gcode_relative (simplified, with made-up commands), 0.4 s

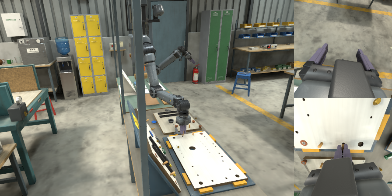R 201 -699 66, 0 0 -100, -97 -25 0, 8. L 640 277 355, 69 7 -72, 2 -100 -7, 94. Base. Camera -220 -1851 821, 14 92 -37, 99 -16 -4

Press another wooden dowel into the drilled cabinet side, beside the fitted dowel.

T1 G91 G1 X-1.6 Y0.3 Z-9.6 A0.3 B0.7 C0.0 S0.0
